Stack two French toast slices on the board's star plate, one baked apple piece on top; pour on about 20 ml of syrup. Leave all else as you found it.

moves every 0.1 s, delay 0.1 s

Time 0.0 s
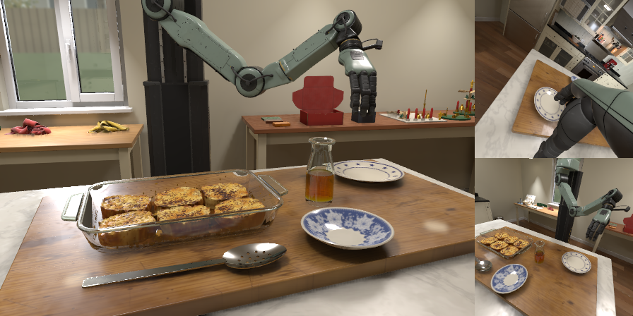C516 R587534515500600500500500400115t519487648i527625649m505626650r484626645e511520567

hold
Rm500498500
Ri497500500m500477498r500488501
Ri495500500m501448482r500451492
Ri493500499m502435455r502429465
Rm502451449r503438437
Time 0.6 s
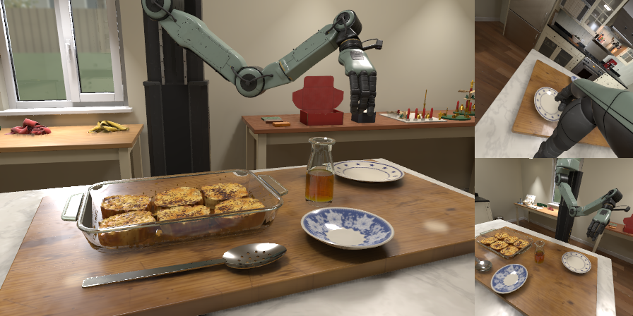C516 R587534515500600500500500400100t519487648i524625649m506588641r483594644e511520567

Rm502478463r503470443
hold
Rm501498492r500500491
Ri499500500m500500494r500500498
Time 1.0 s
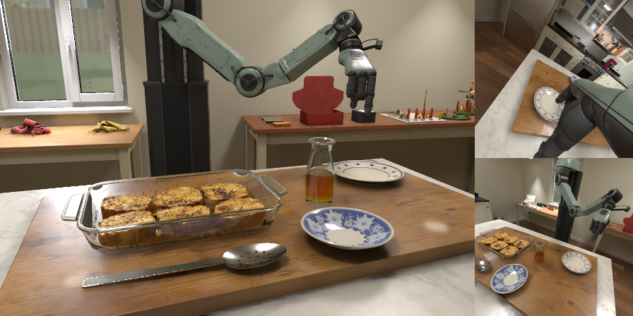C516 R587534515500600500500500400081t520487647i520621650m508553595r486548581e511520567

R494500496500498500500t500503501i500497500
R486501490500496500500t500505501i500497500
R476502481500493500500t500504501i500498500
R466502474500490500500t500504501
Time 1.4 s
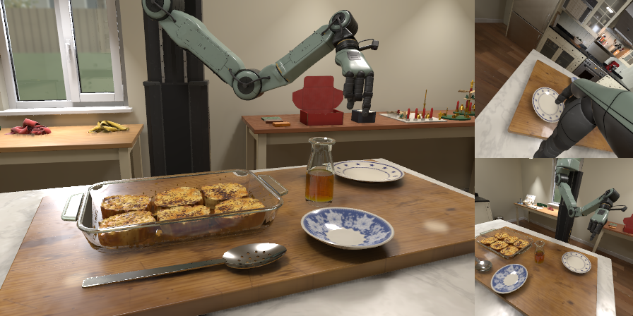C516 R583535512500600500504500400075t520491649i520617650m508553590r486548580e509522566

R460503470500488500500t500503501i500498501
R459503468500488500500t500507501i500493501m500500498r500500498
R459503468500488500500t500501500i500501500m500499500r501500500
R458503469500487500500t500505501i500495501m500500499r500500499
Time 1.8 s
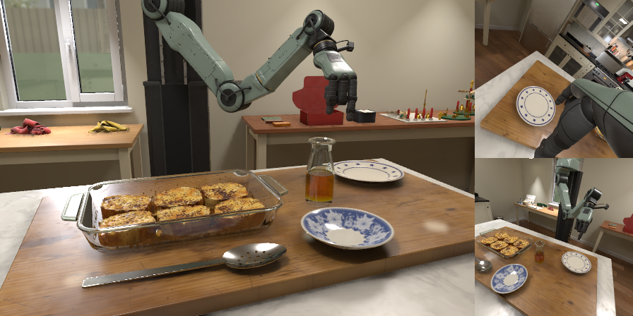C516 R566536499500600500522500403068t520496650i520613651m508553589r486548579e496531559

R458503469500487500500t500511501i500489501m500500496r500500497
R458503468500488500500t500516502i501483502m500500496
R458503468500488500500m500500496r500500496
R459503468500487500500t500489498i500514498m500500504r500500503
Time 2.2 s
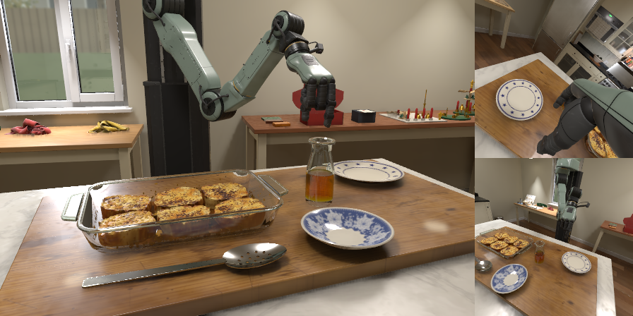C516 R547537484500600500541499409050t520508651i520602652m508552585r487548576e483537552

R459504469500487501500
R458503468500488500500
R458502468500488500500
R458503469500488500500
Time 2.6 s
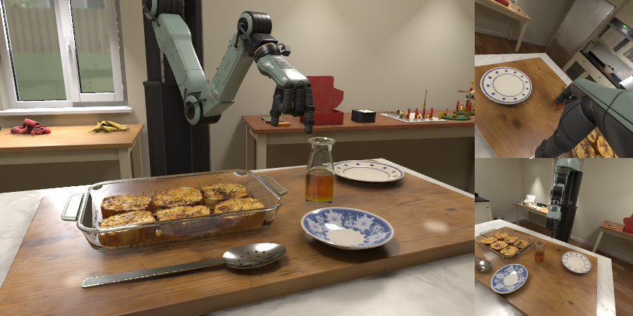C516 R529539470500600500559500419070t520495649i520617650m508553590r486548579e471539544

R459503469500488500500
R459503468500488500500
R458503468500488500500
R458503468500488500500
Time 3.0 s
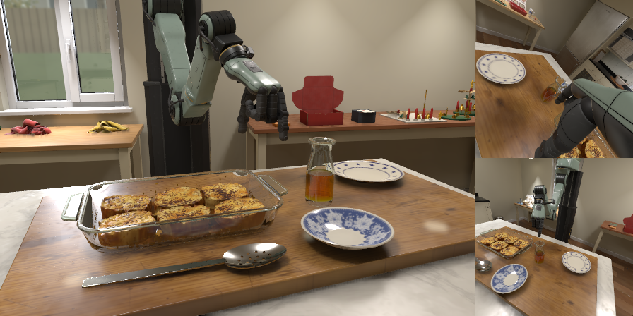C516 R511540456500600500573500432071t520495649i520618650m508553590r486548580e460538535

R458503468500487500500
R459502468500487500500
R459503469500488500500
R459503469500488500500
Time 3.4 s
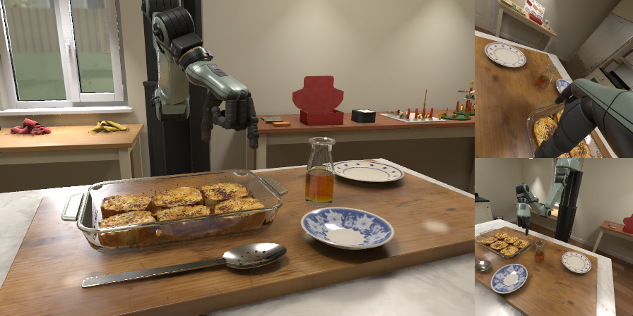C516 R492541442500600500585500448071t520495649i520618650m508553590r486548580e450533524

R458503469500488500500
R458502469500488500500
R463504472499490500500
R471506477499492500500
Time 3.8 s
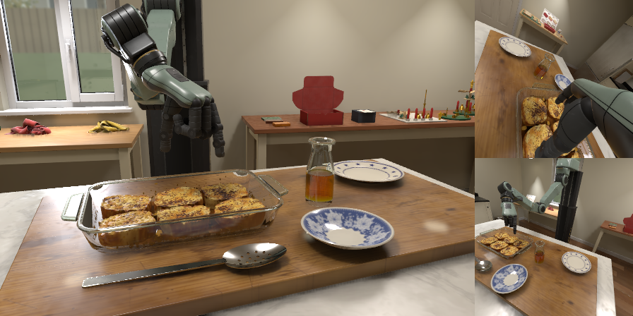C516 R474543428500600501594500465071t520495649i520618650m508553590r486548580e440523513

R480508485
R489508491499499501500
R495506496
R498502499
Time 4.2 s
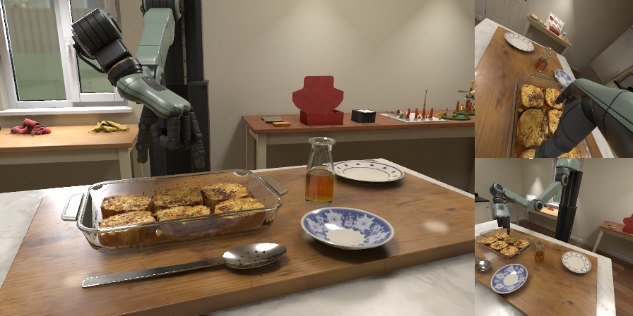C516 R466547422500600500596500470071t520495649i520618650m508553590r486548580e435516507

R500500500500500500500
hold
hold
R502506503
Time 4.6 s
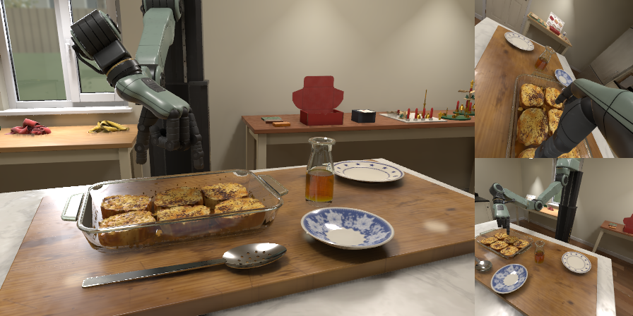C516 R466547422500600500596500470071t520495649i520618650m508553590r486548580e435516507

R504516507500502500500
R506525509500503499500
R507531508500503499500
R505528506
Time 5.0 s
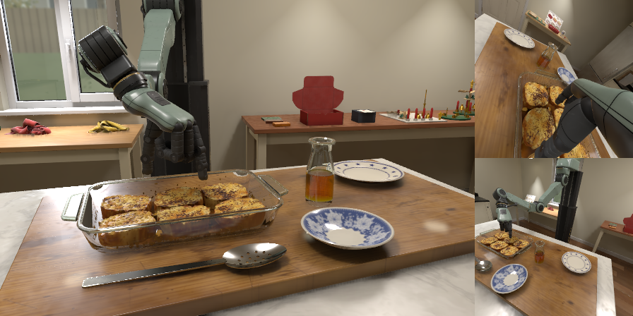C516 R468555425501600500595499468071t520495649i520618650m508553590r486548580e436521511

R502520503499501500500
R500511501
hold
hold
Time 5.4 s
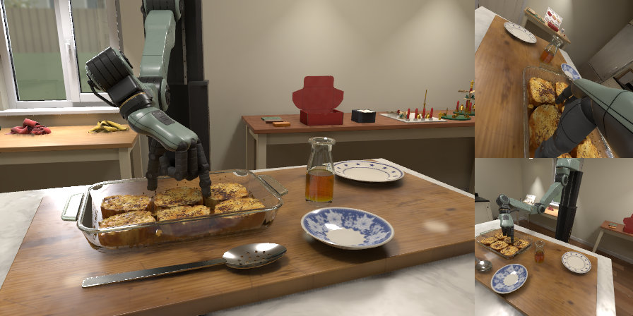C516 R469562426501600499594499466071t520495649i520618650m508553590r486548580e436525515

R500500500
R500506499
R500511499
R500512500
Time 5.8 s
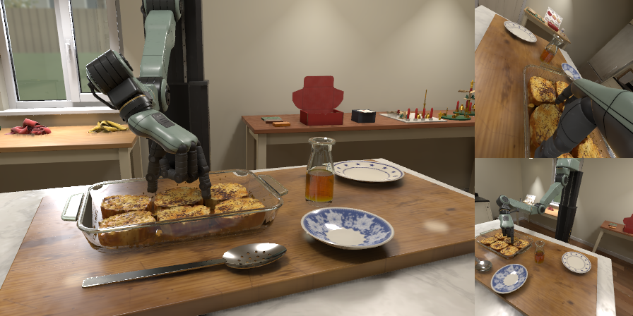C516 R469564426501600499594499466071t520495649i520618650m508553590r486548580e436526515

R500510500
R500509500
R500507500
R499507501i500499500
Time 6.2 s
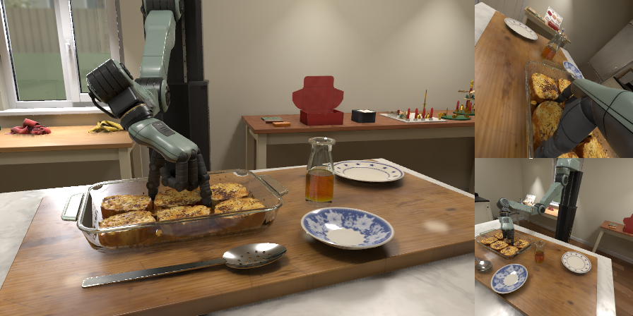C516 R469568425502600499594498466072t520495649i519619650m508553590r486548580e436526516

hold
Ri500498500
Rt499501500i500498500
R500501500t499505500i500495500
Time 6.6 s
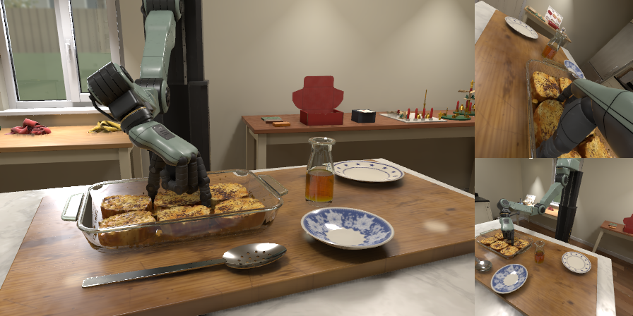C516 R469569426501600499594499466072t520494649i519617650m508553590r486548580e436527516

Rt499509500i500494500
Rt500510500i500494500
Rt500506500i500495500
Rt500507500
Rt500509501i500492501m500500499r500500499
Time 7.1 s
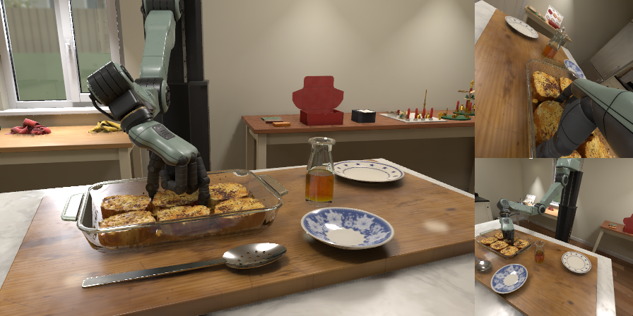C516 R469569426500600500594500466064t520499648i519611650m508553590r486548580e436526516

Rt500517501i501485501m500499496r500500496
Rt500522501i501479501
Rt501520500m500500496r500500496
Rt501514500i501488499m500500496r500500497
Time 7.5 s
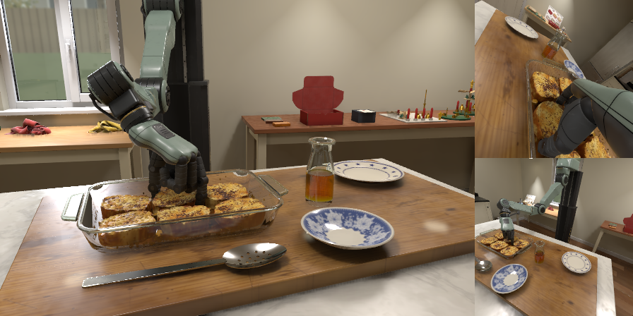C516 R469569426500600499594499466049t519509649i520600651m508552586r487548576e436526516

Rt501509500i501493499m500500496r500500497
Rt500507500i500494499m500500496r500501497
Rt500505500i500497500m500500496r500501497
Rt500501500i500501500m500501498
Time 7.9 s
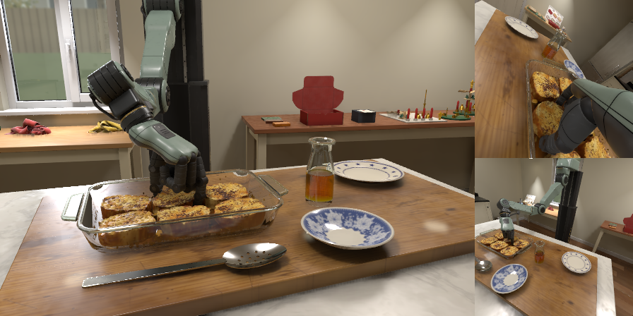C516 R469569426500600499594500466044t520512649i520597650m508552581r486549572e436526516

Rm500500503r500500502
Ri500499500m500500505r500499505
R500504500m500500506r500499505
Rm500500504r500500504
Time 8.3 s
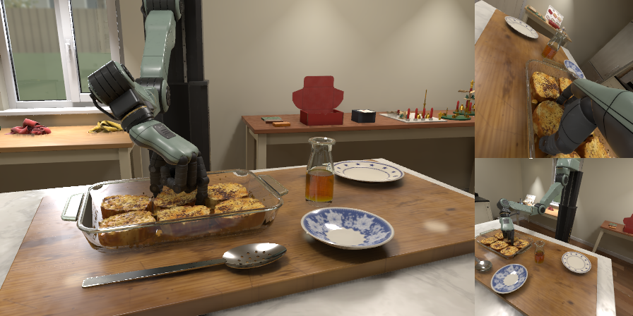C516 R469569425500600499594500466047t519511649i520602650m508552584r487549575e436526516

Rm500500503
Rr500500502
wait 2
R499496501t500503500i500495500
R499487501t500504500i500494500m500500499r500500499
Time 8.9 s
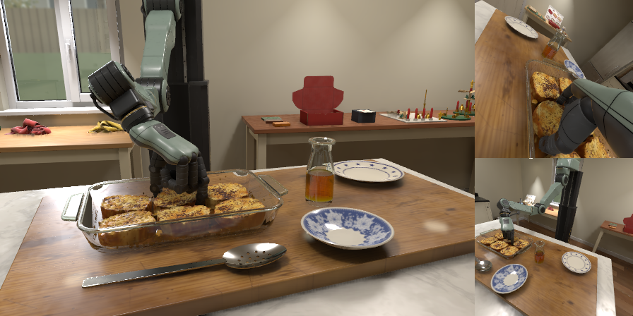C516 R469569425500600499594500466047t520511649i520602650m508552587r487549578e437526516

R500473500m500500498r500500498
R502463501
R509462506500499500500m500500498r500500498
R519467512501498500500
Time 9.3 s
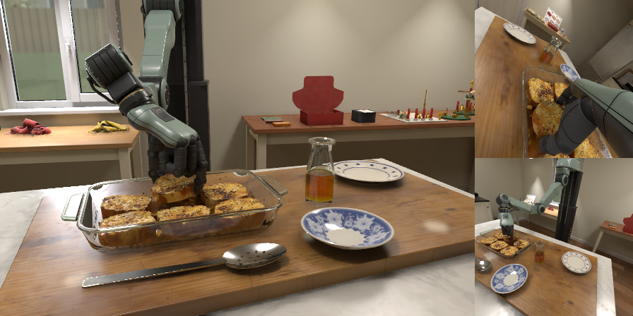C516 R469558426501600499594499466046t519511649i519600650m508552586r487549576e436525514

R531481519501497500500
R541494525501496500500
R545501528501496500500
R545501528500496500500
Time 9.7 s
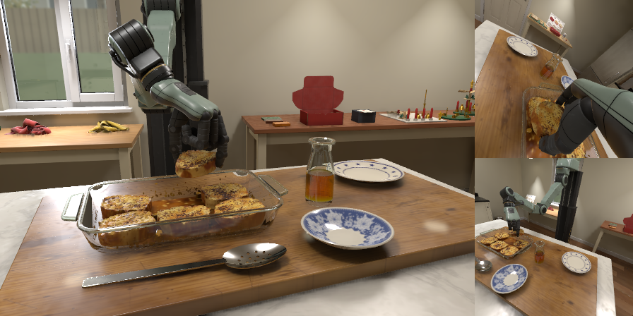C516 R482550434501600500595499470046t519511649i519600650m508552585r487549575e442527517

R544501529500495500500
R543501528501495500500
R544502527501496500500
R545501526500496499500
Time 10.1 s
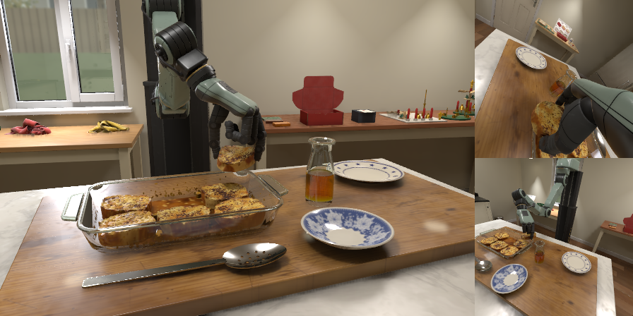C516 R501550446500600500597500477046t519511649i519600650m508552585r487549575e452531523

R546501526500495499500
R546501524500495500500
R546501522500496500500
R547501520501496499500
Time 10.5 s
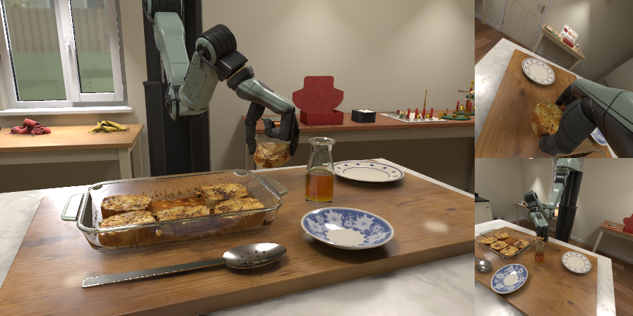C516 R522551458500600499599500483046t519511649i519600650m508552585r487549575e461533528

R549500518500496499500
R549500517500496500500
R550501516500496500500
R550501513500496499500
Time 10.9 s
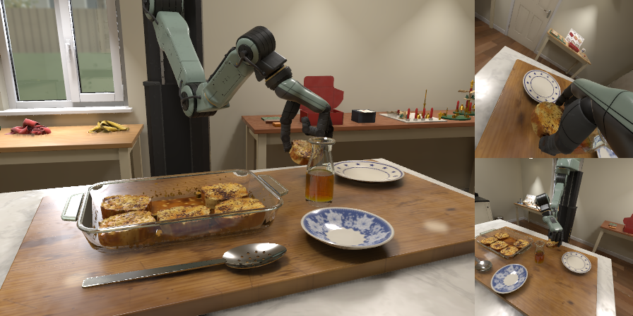C516 R543551466500600500599501490046t519511649i519600650m508552585r487549575e471530530

R550501512500496499500
R550500511499496499500
R549501511499496499500
R546504511500496499500
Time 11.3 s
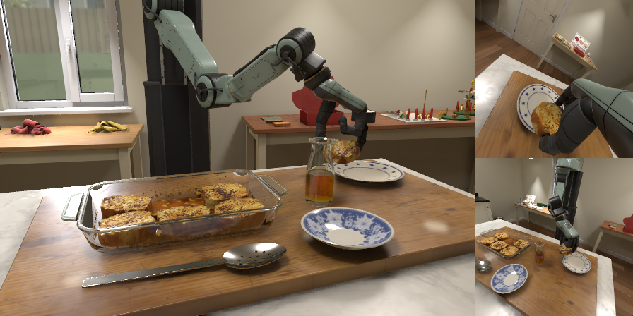C516 R566552472499600500600501496046t519511649i519600650m508552585r487549575e484523530

R533515507499497499500
R518525503
R506528501
R500524499500500499500
